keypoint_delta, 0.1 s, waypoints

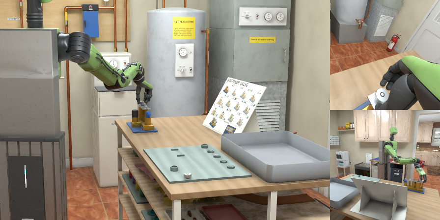R -125 446 2672, -12 99 11, 69 0 73, 35, tips 15 22 124, 24 72 125, 7 72 125, -10 40 66. Base. Camera 1401, 0 18 98, 100 0 0

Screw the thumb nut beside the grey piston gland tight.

R500500499496499497502499504t500501500i500500500m500501501r500500500 B500500501
